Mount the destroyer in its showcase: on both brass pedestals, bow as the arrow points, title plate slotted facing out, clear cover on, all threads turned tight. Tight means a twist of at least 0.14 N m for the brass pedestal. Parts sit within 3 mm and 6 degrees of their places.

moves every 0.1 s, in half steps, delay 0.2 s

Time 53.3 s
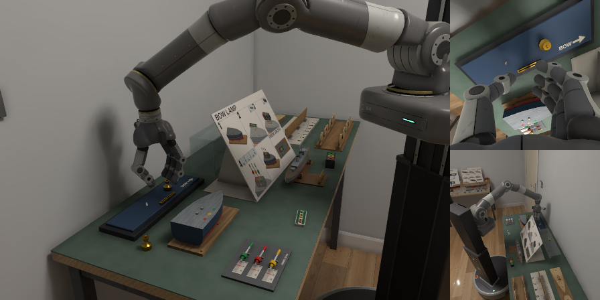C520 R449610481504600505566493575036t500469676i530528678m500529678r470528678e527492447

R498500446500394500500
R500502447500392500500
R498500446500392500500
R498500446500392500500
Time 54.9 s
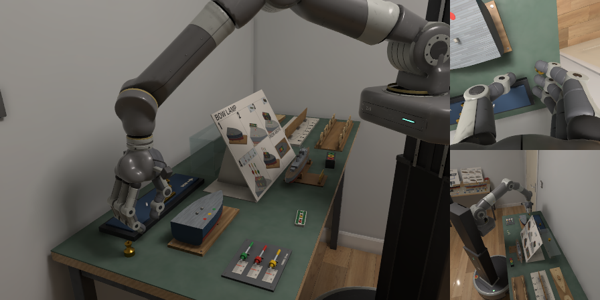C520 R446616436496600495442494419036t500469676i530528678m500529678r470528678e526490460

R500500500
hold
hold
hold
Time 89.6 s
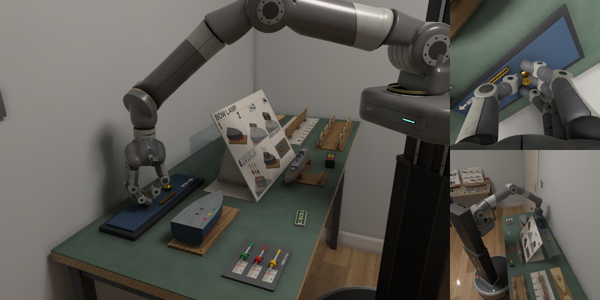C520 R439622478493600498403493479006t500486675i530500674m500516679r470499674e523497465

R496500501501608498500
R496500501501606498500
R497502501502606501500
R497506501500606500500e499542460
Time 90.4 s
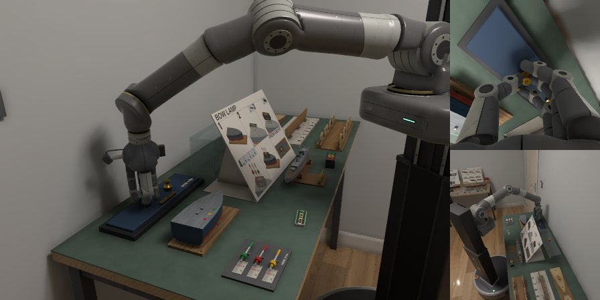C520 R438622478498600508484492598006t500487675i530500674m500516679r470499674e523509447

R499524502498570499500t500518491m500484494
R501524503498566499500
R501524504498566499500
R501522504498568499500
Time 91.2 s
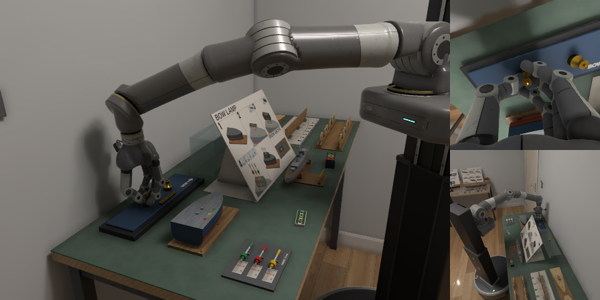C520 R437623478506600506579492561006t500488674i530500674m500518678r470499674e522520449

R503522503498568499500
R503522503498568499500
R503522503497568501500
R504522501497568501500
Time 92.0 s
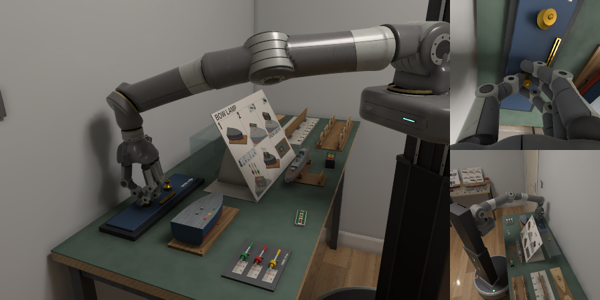C520 R437623480508600498594492466005t500489674i530500674m500517678r470499674e521525451

R499520491499560502500
R496514486499534504500
R496508486
R497502484
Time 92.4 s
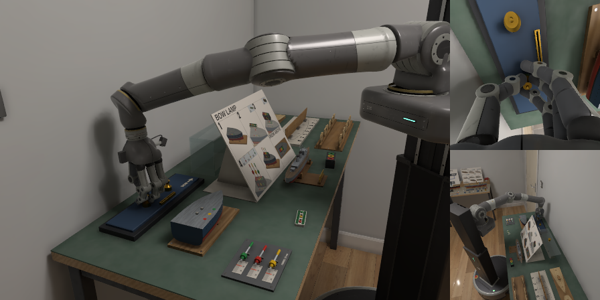C520 R439623481507600495574492433003t500492673i530500674m500518678r470499674e522525450

R497498484
R496498486
hold
hold
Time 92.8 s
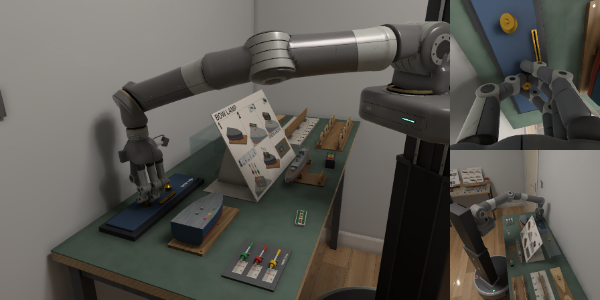C520 R439623481506600495573492432002t500491673i530500674m500516679r470499674e522524449

R495498485499500502500t500512493i500501500m500485494r500501500
Rt500503497i500508502m500492496r500509502
R495496485t500490501i500518504m500503499r500518504
R494490487t500482503i500523504m500509499r500522504
R493474489t500482503i500518503m500511500r500518503
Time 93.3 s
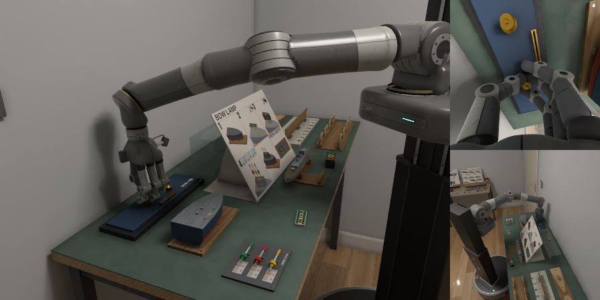C520 R439622481506600496573493432004t500488673i530507675m500516678r470506675e522524448

R499462497499494502500t500485502r500512501
R507462509500466500500t500494500m500503500
R515470518500436500500t500499500i500502500
R525478526500416500500e501440509
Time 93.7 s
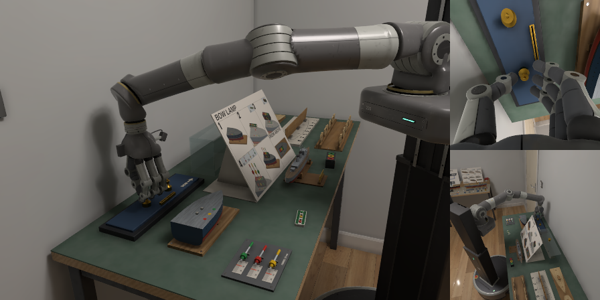C520 R439616480506600496580493441032t500471676i530524678m500526678r470525678e523519447

R534480531500404500500e505412523
R536482532500396500500e508416524
R531486532501396498500e510436520
R524490540503396499500e505454523
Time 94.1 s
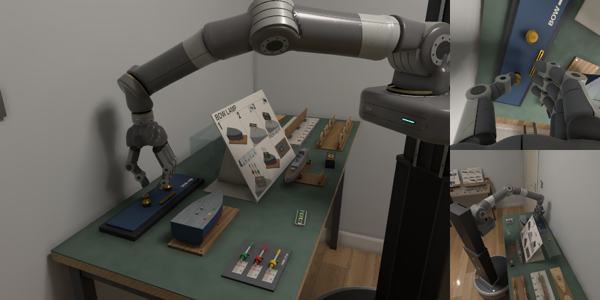C520 R445611486506600500599494508031t500472676i530525678m500526678r470526678e524503450

R515490548500394500500
R509494552500398500500
R504498548500408500500
R503506539501438498500
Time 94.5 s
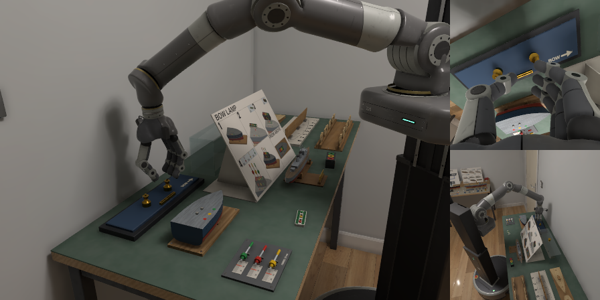C520 R449609496504600505564493577031t500472676i530526678m500526678r470526678e525493457

R504514531501472498500
R502512518500492500500
R502504507
hold
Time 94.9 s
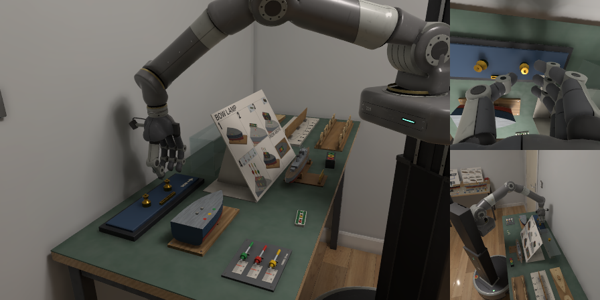C520 R450611503503600506538493592031t500472676i530526678m500526678r470526678e525492463

hold
R500522500
R498542499
R498550499
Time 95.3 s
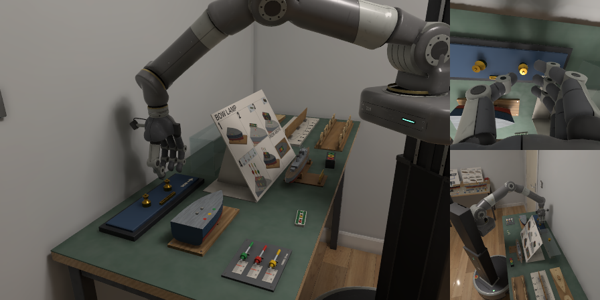C520 R450613503503600506539493592031t500472676i530526678m500526678r470526678e524493463

R498542499
R502526501
R500508500
hold
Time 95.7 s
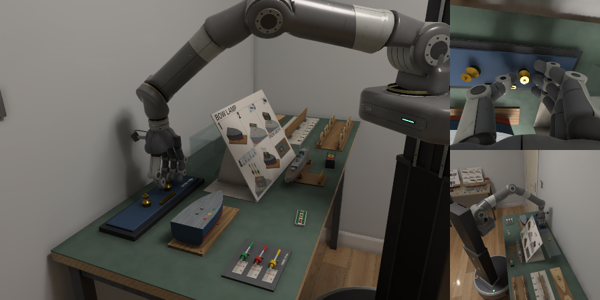C520 R450622504503600506539493592031t500472676i530526678m500526678r470526678e522499464

hold
Rt500504500i500496500m500496500r500496500
Rt500505500i500495500r500495500
Rt500505500i500495500m500496500r500495500
Rt500505500i500495500m500496500r500495500
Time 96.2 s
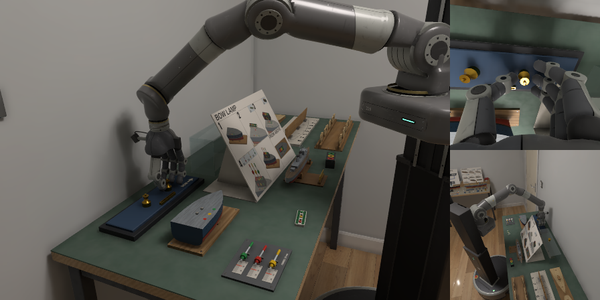C520 R449622503503600506539493592026t500474676i530523678m500523678r470523678e522499464

Rt500505500i500495500m500496500r500495500
Rt500505500i500495500m500496500r500495500
Rt500505500i500495500m500496500r500495500
Rt500505500i500495500m500496500r500495500
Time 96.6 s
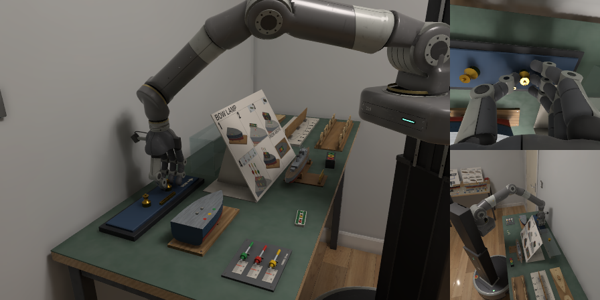C520 R449622503503600506539493592016t500480676i530517678m500519678r470517678e522499464

Rt500499500i500495500m500496500r500495500
Rt500499500i500494500m500496500r500495500
Ri500494500m500500501r500495500
Rt500501500i500498500m500499500r500498500
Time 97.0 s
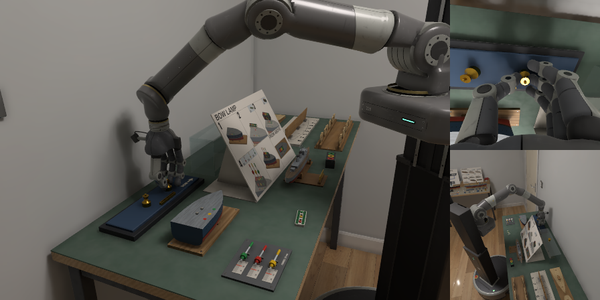C520 R449622503503600506539493592011t500481676i530512678m500515678r470512678e522499464

Rt500509497i500497498m500496498r500497498
Rt500507498i500499499m500497499r500499499
Rt500507498i500499499m500496499r500499499
R501504498502502501500t500506498i500499500r500499500
R499508497502504501500t500507497m500495498
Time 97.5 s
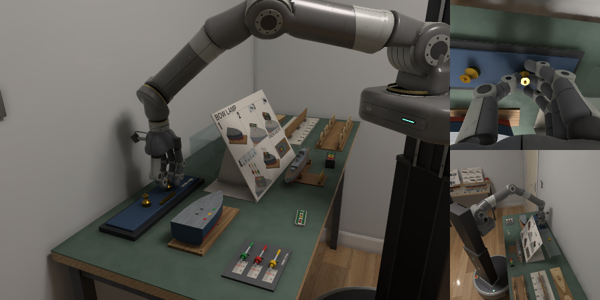C520 R449622503503600506539493592009t500483676i530507677m500515678r470508677e522499464

R499512497500504500500i500498499m500494498r500498499
R499514497500504500500t500507497m500493497
R500518500500508500500m500492497r500498499
R498520499498514499500
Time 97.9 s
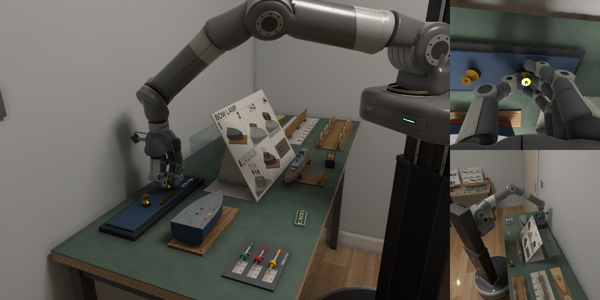C520 R449622503503600507541492591008t500485675i530506677m500516678r470507676e522500463

R497520501498536499500t500507498m500493499
R499520502498560499500
R499520502500572500500t500505499m500493499r500501500
R502520501498574499500t500501500i500502501m500494499r500502501
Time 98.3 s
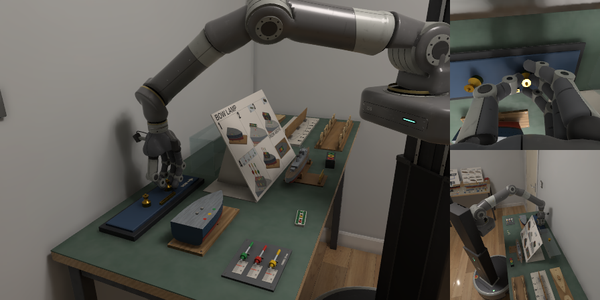C520 R448623503504600506564493577007t500486674i530506676m500517678r470506676e522503462

R504520499498576499500
R503518497498570499500
R504514495498544499500
R503508492
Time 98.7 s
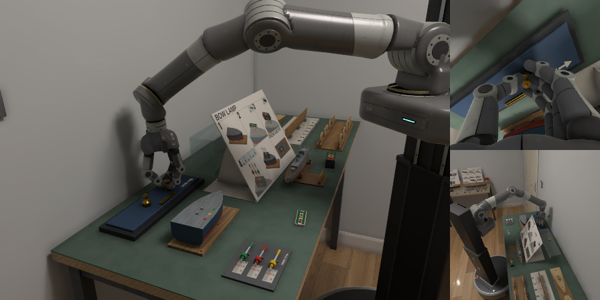C520 R448623504506600503594493533007t500486674i530507677m500517678r470507677e521508461

R505502493498504499500
R505500493
R502500494t500503499m500496499
R502500494t500504499
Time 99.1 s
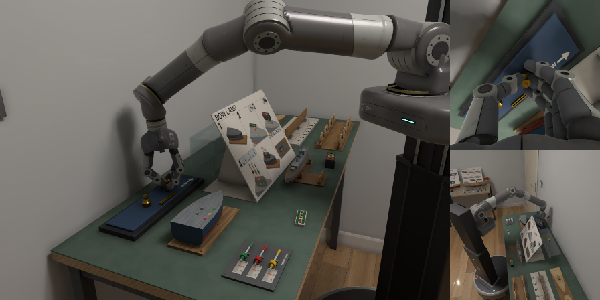C520 R449622504507600503596493526007t500485675i530507677m500515678r470507677e521507461

Rt500505498i500499500m500496499
Rt500506498r500499500
Rt500505498
Rt500501500m500499500r500499500
R502500494t500499500i500502500m500501500r500501500
R502498494t500497500i500503500m500502500r500503500
R502494494t500496500i500505500m500504500r500505500
R501476496t500496500i500505500m500504500r500506500
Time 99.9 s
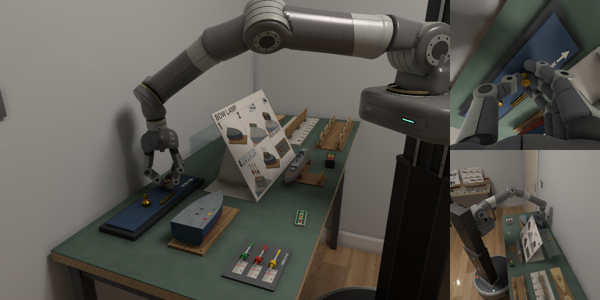C520 R449622504507600502596493526010t500484675i530508677m500517678r470507677e521507460

R503454497t500488500i500515501m500510500r500515501
R518430485500504500500t500487500i500514501m500509499r500514501
R538418469501508498500t500492500i500512501m500506500r500511501
R556416454501512498500t500498500m500501499
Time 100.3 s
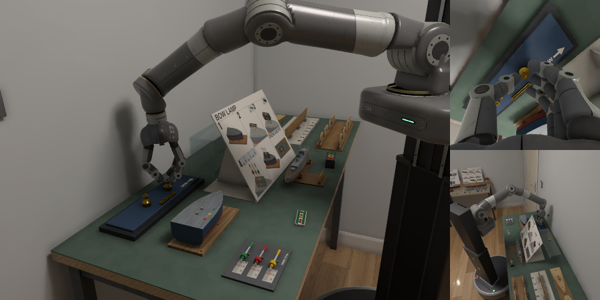C520 R451613502507600502597493525028t500474676i530520678m500525678r470520678e523499457

R572424447501514498500m500499500r500503500
R583434444501516498500
R591444445499516496500r500501500
R599456452499516496500
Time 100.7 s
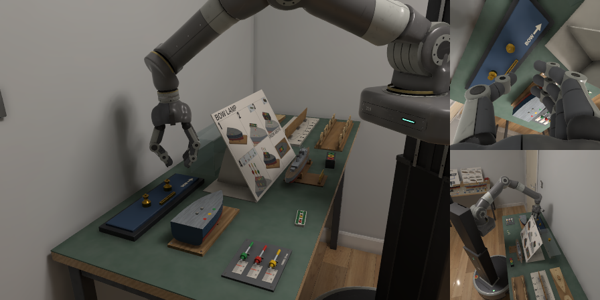C520 R466596491506600502599494515031t500472676i530525678m500526678r470525678e534479444

R607468466499516496500
R617480488499516496500
R618490507501516496500
R617502524501516496500
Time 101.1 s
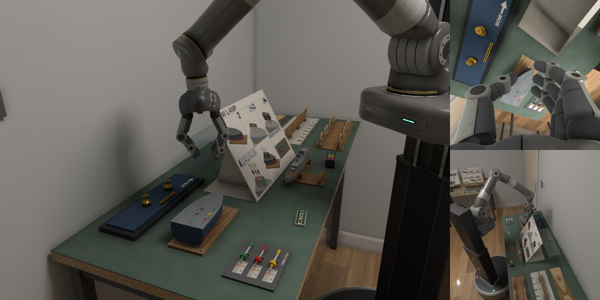C520 R489588484508600500600492503031t500472676i530525678m500526678r470526678e549463435

R615508536499518496500
R611514547499518496500
R609518553499516496500
R605522556501516498500
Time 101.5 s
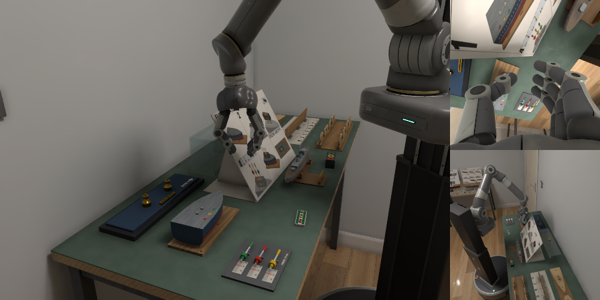C520 R514590491509600499599491490031t500472676i530525678m500526678r470526678e556455437

R602524555501516498500
R601528556501516496500
R600532558499516496500
R599536556499514497500
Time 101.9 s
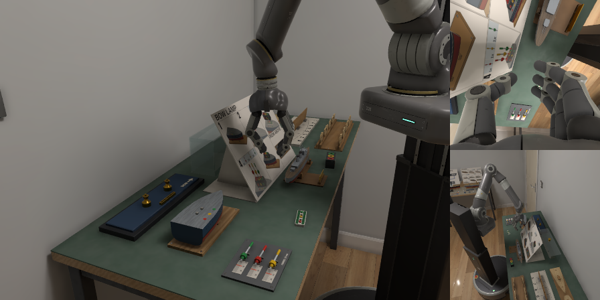C520 R537595504510599498597490478031t500472676i530525678m500526678r470526678e555452445

R597540555501516498500
R596544553501516498500
R592548547501514498500
R587552543501514498500e463536595
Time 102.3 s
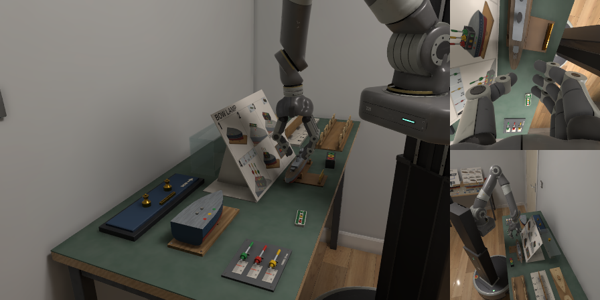C520 R559604516511599496594488467031t500472676i530525678m500526678r470526678e548454463

R580556538501514498500e464546598
R558552527501510498500e471544583
R537542515e480536559
R517524506e490522528
